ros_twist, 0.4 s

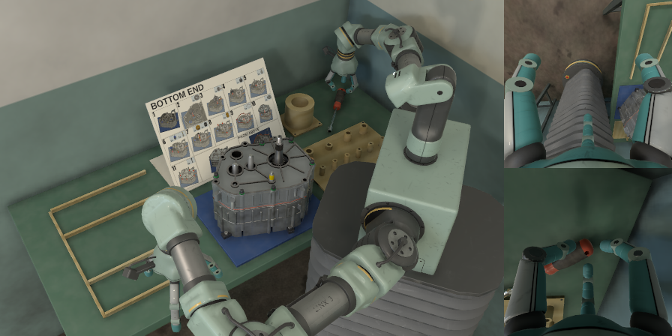R 331 -783 40, 1 -17 -98, -83 -55 9, 43, tips 0 -29 147, 26 15 146, -25 15 146. L 409 367 313, 0 0 -100, 98 -19 0, 142, tips 0 82 146, 71 -41 147, -71 -41 147. Base. Camera 53 927 1295, 24 -67 -70, -94 -35 0

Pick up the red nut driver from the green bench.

right_twist: {linear: {x: -0.002, y: -0.007, z: -0.043}, angular: {x: 0.00, y: 0.00, z: -0.02}}
right_gripper: {position: 0.025}
right_thumb: {thumb_x: 0.000, thumb_y: 0.031, thumb_z: 0.000}
right_index: {index_x: -0.024, index_y: -0.013, index_z: 0.000}
right_middle: {middle_x: 0.024, middle_y: -0.015, middle_z: 0.000}
left_twist: {linear: {x: 0.000, y: 0.000, z: 0.000}, angular: {x: 0.00, y: 0.00, z: 0.00}}
left_gripper: {position: 0.142}
left_thumb: {thumb_x: 0.000, thumb_y: 0.000, thumb_z: 0.000}
left_index: {index_x: 0.000, index_y: 0.000, index_z: 0.000}
left_middle: {middle_x: 0.000, middle_y: 0.000, middle_z: 0.000}
cmd_vel: {linear: {x: 0.000, y: 0.000}, angular: {z: 0.000}}
